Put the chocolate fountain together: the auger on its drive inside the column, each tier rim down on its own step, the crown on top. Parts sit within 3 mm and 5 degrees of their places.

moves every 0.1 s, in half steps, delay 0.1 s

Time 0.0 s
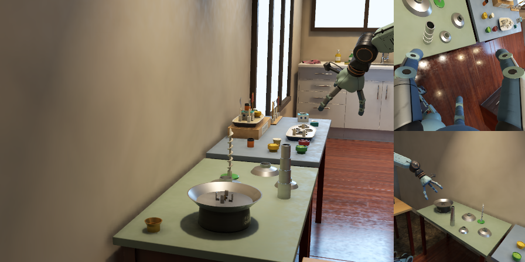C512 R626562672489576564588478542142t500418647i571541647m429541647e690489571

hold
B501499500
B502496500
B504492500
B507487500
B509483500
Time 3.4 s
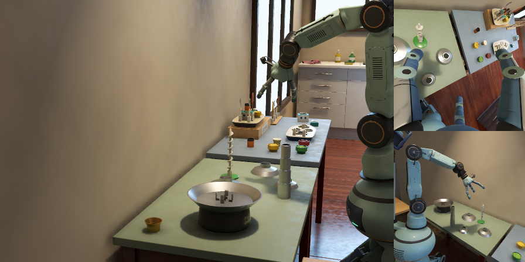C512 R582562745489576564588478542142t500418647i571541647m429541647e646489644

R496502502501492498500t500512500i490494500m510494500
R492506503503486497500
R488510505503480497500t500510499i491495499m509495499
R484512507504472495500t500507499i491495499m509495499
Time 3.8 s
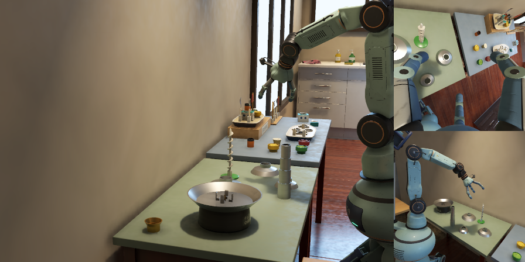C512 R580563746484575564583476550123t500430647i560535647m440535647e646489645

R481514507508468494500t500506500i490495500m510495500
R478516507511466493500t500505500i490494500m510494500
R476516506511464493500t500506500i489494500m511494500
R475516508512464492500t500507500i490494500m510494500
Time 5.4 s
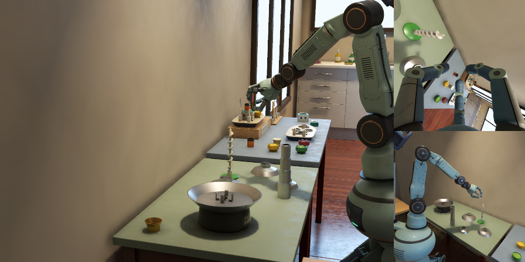C512 R559577752450559563499426568039t500469646i523513645m478513645e635491656

R479512506510476469500t500498501
R482510506506478468500
R482510506502480470500
R482508506499480470500
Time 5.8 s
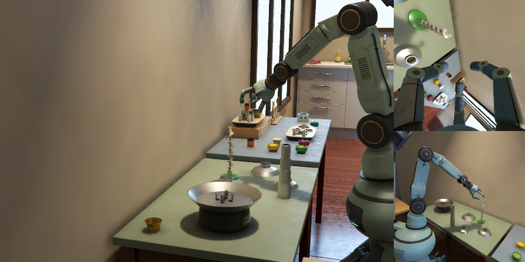C512 R555579753454566559471426560049t500467647i528516647m472516647e632492659

R482508506498478469500
R480510504496476468500
R482510506495476469500
R481508507493478471500
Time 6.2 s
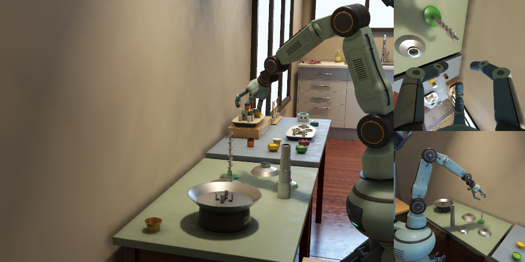C512 R551581754461577550444437554049t500467647i528516647m472516647e627494664

R481508507491476471500
R482510506489476472500
R484510507491474474500
R484510507490474475500
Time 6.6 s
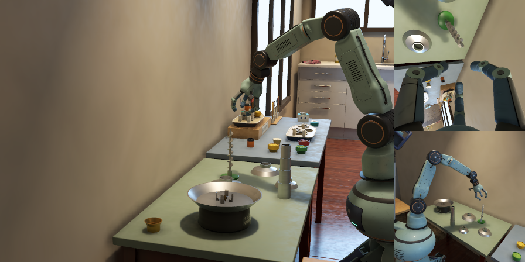C512 R547584755471588539423455545049t500467647i528516647m472516647e621497671

R481512507490474475500
R481514507488472477500
R484512507487470478500
R486510507487470478500
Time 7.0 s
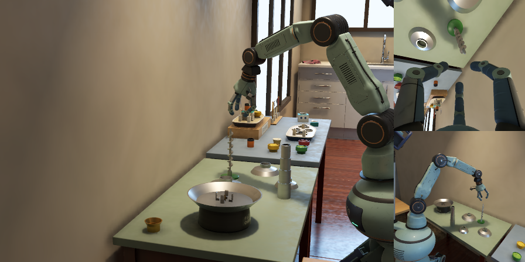C512 R544587756481595526408474530049t500467647i528516647m472516647e614503679

R486510507486470480500
R485512505486470483500
R485514505485470484500
R486514507485470484500
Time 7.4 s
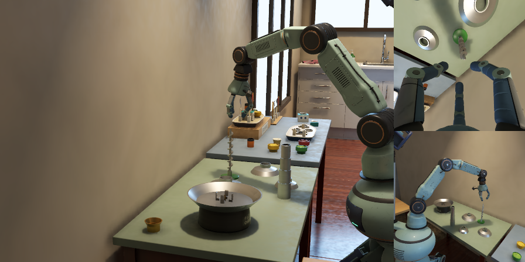C512 R541589757491599512401490510049t500467647i528516647m472516647e606511688

R486512507485472487500
R488512505488474490500
R492510503491480492500
R496506502491486495500
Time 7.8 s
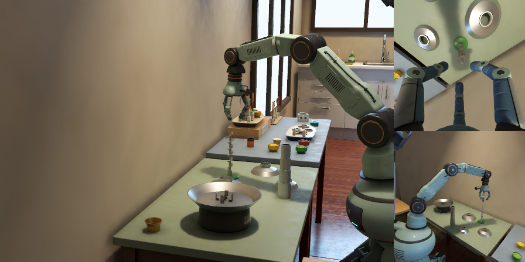C512 R539592757499600502400499491049t500467647i528516647m472516647e601520695

hold
R499502502500498500500
hold
R500500500500500500500
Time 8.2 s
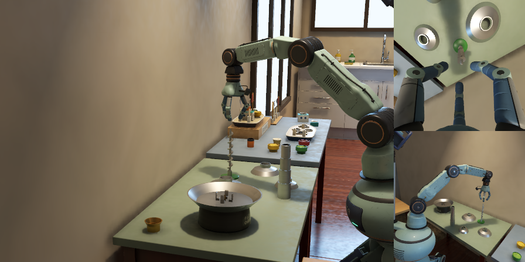C512 R538592757500600500401500488049t500467647i528516647m472516647e600521696

hold
hold
R496508499t500512500i490494500m510494500
R491518498
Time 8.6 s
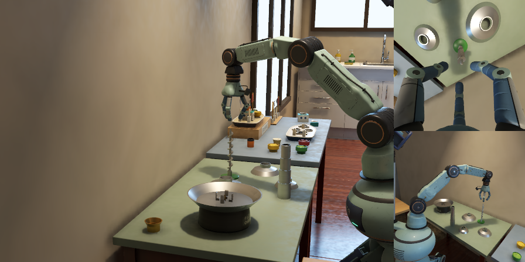C512 R538593757500600500401500488045t500470647i527515647m474515647e600522696

R491532498t500512500i489494500m511494500
R494542498t500503499i496498499m504498499
R497542497t500507497i492496496m508495496
R498538499t500502499i498499499m502499499
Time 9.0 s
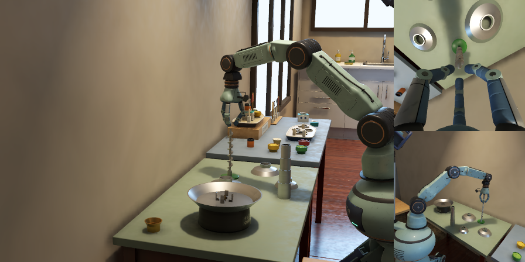C512 R537601757500600500401500488021t500481646i516509645m484509646e598524697

R500528500t500504499i495497498m505497498
R500520500t500505498i493496497m507496497
R500510500t500506498i492495497m508495497
Rt500497501i503502502m497502502
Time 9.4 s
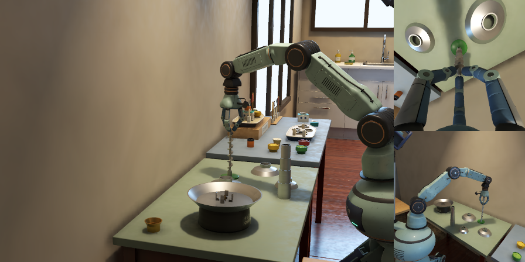C512 R537606757500600500401500488006t500487644i509505643m491505643e598524697

Rt500499501i501501501m499501501
Rt500503499i497498498m503498498
Rt500506498i493496497m506496497
Rt500500502i501501503m499501503
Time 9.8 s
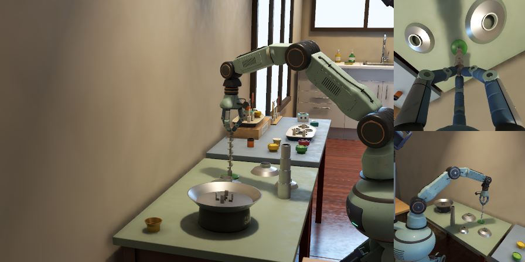C512 R537606757500600500401500488005t500488644i509505643m491505643e598524697

Rt500497502i504502503m496502503
Rt500500499i500499500m501500500
Rt500507497i492495495m509495495
Rt500508497i491495495
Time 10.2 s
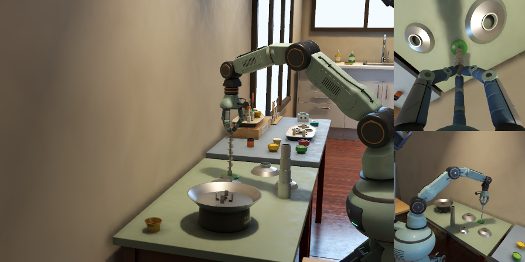C512 R537606757500600500401500488006t500488644i509505644m491505644e598524697

Rt500496502i503502502m497502502
Rt500498500i499500500m500499500
Rt500503498i495497497m505497497
Rt500507497i491495495m508495495
Rt500506498i493496496m507496496
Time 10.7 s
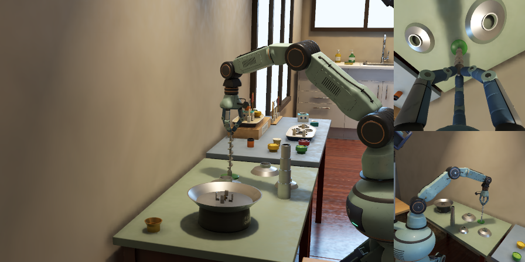C512 R537606757500600500401500488005t500487645i509505644m492505644e598524697

hold
hold
R500490500
R500476500
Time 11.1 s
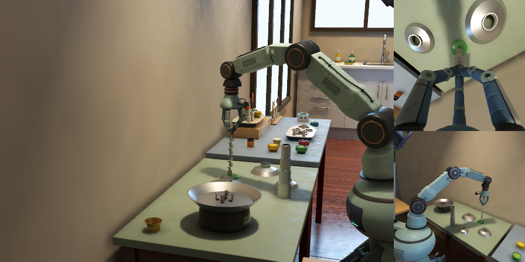C512 R537606757500600500401500488004t500488645i508505644m492505644e598524697

R501460498
R500450494
R497450476
R497458455
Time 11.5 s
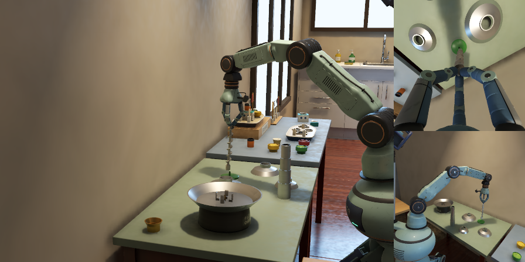C512 R537596756500600500401500488004t500488645i508505644m492505644e599521695

R496460431
R495462411500498497500
R494464403
R494466403
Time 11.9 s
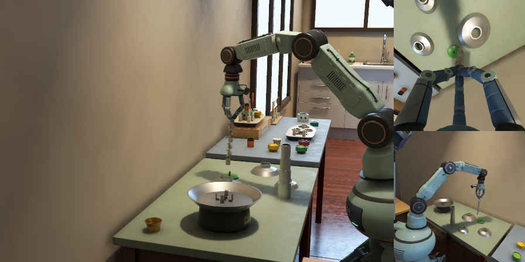C512 R536588739500600501401501487004t500488645i508505644m492505644e603511683

R494464403
R494462403
R494464403499498502500
R494464403
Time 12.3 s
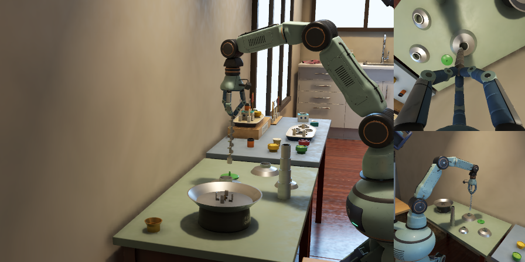C512 R535580718500600501401500487004t500488645i508505644m492505644e609503671

R494464403498498499500
R494464403
R494464403
R494464403
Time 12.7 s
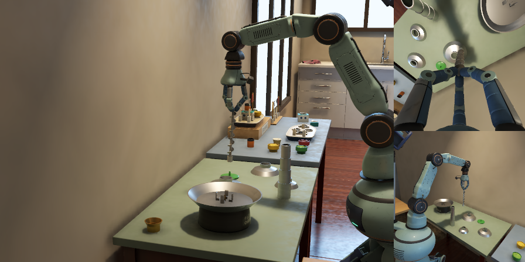C512 R534572696500600501401500486004t500488645i508505644m492505644e615499662

R494472403
R492484401
R495502411498498499500
R495516422
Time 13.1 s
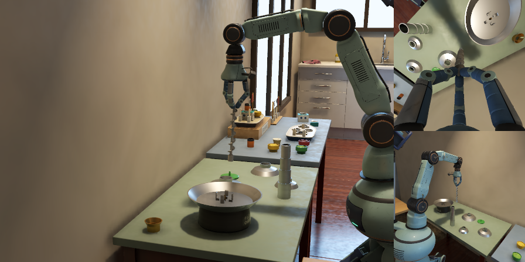C512 R533567674500600501401500486004t500488645i508505644m492505644e618497656

R496518446
R499512470
R500506487
hold
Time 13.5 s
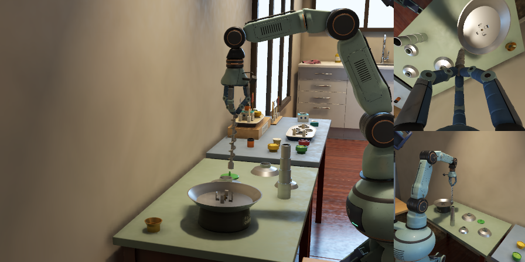C512 R533570664501600500401501485004t500488645i508505644m492505644e618496654

hold
hold
R500500500t500506497i495496498m506497498 B500502500
B502507500
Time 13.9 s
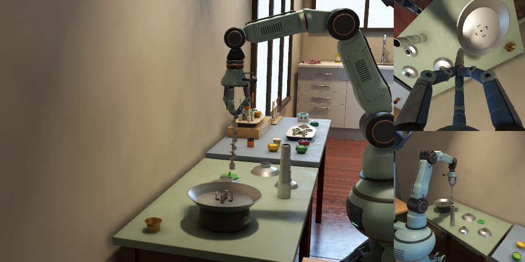C512 R533570664501600500401501485004t500488645i508505644m492505644e618496654

B505514500
Ri494496496m506496496 B507521500
B509527500
B510531500
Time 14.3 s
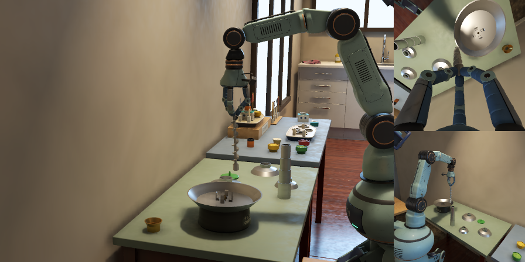C512 R531570657501600500401501485004t500488645i509505645m493505645e616496646

B511533500
B510532500
B510531500
B509528500
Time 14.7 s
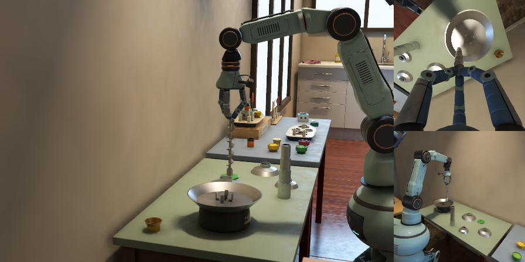C512 R527570642501600500401501485004t500488645i509505644m493505644e612496631

B507522500
B505516499
B503508499
hold
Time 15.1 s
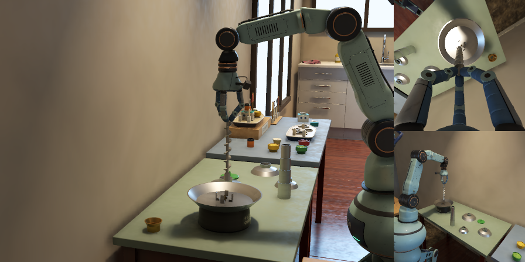C512 R525570633501600500401501485004t500488645i509505644m493505644e610496624

hold
hold
hold
hold
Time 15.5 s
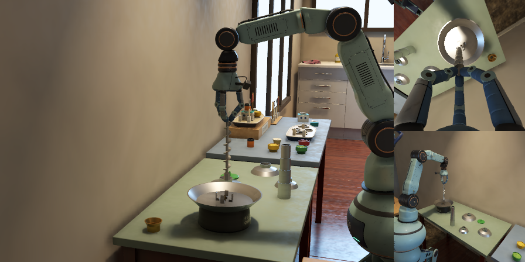C512 R525570634501600500401501485004t500488645i509505644m493505644e610496624

hold
hold
R499506502
R499514502
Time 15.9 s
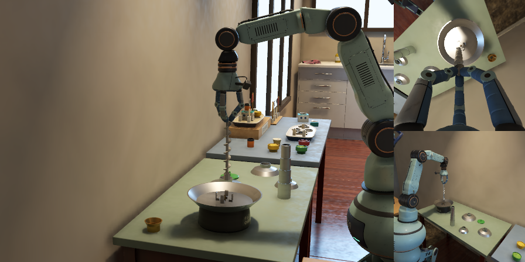C512 R524570634501600500401501485004t500488645i509505644m493505644e610496624

R499524502
R500532500
R500528500
R500518500500500503500
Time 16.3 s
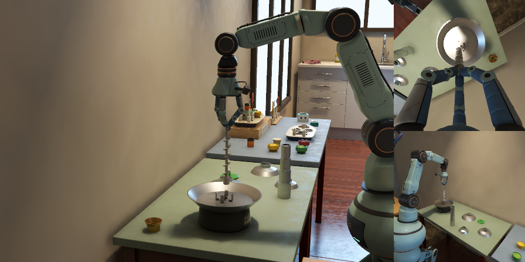C512 R524576634501600500401501485004t500488645i509505644m493505644e609497624

R500510500
R500502500
hold
hold
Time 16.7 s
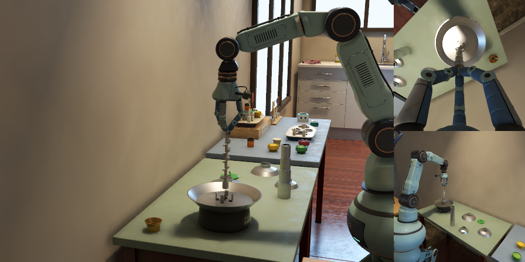C512 R524578634500600500401500485004t500488645i509505644m493505644e609497624

hold
hold
hold
R498502499
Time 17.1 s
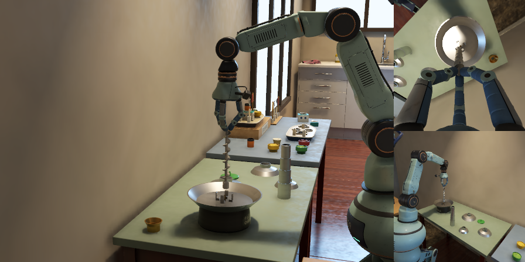C512 R524578634500600500401500485004t500488645i509505644m493505644e609497624

R498506496500504500500
R498508496500506500500
R498510496500506500500
R498510496500506500500
